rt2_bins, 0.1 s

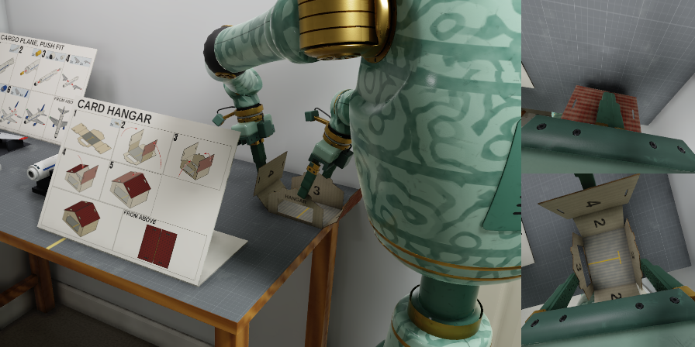R 404 94 901, 26 22 -94, 66 -75 0, 110. L 515 190 900, -22 -19 -96, 65 -76 0, 0. Base. Camera -691 570 1460, 87 -27 -41, -28 -96 3

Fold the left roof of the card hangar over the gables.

0 129 130 128 128 128 128 0 130 129 120 128 128 128 255 128 128 128
